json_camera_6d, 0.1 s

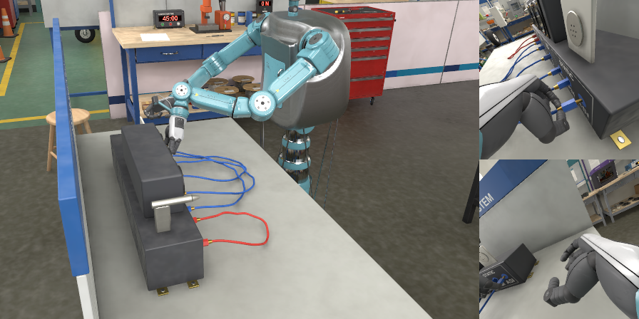R -314 -160 1748, 11 70 -71, -99 4 -11, 25, tips 16 19 106, 16 74 107, 7 44 74. L -255 -17 1535, -41 84 34, -36 -50 79, 0, tips 17 -34 107, 19 -53 109, 6 -45 64. Base. Camera 710, 2 -90 -44
{"right": {"position": [-0.314, -0.160, 1.748], "rotation": [0.053, -0.716, -0.696, -0.993, 0.038, -0.115], "gripper": 0.025, "thumb": [0.016, 0.019, 0.106], "index": [0.016, 0.074, 0.107], "middle": [0.007, 0.044, 0.074]}, "left": {"position": [-0.255, -0.017, 1.535], "rotation": [-0.838, -0.204, -0.506, -0.357, -0.495, 0.792], "gripper": 0.000, "thumb": [0.017, -0.034, 0.107], "index": [0.019, -0.053, 0.109], "middle": [0.006, -0.045, 0.064]}, "base": [0.000, 0.000, 0.000]}

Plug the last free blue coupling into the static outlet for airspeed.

{"right": {"position": [-0.314, -0.159, 1.748], "rotation": [0.053, -0.716, -0.696, -0.993, 0.038, -0.114], "gripper": 0.025, "thumb": [0.016, 0.019, 0.106], "index": [0.016, 0.075, 0.107], "middle": [0.007, 0.044, 0.074]}, "left": {"position": [-0.256, -0.017, 1.534], "rotation": [-0.838, -0.205, -0.506, -0.358, -0.495, 0.792], "gripper": 0.000, "thumb": [0.019, -0.041, 0.103], "index": [0.020, -0.045, 0.104], "middle": [0.006, -0.045, 0.064]}, "base": [0.000, 0.000, 0.000]}
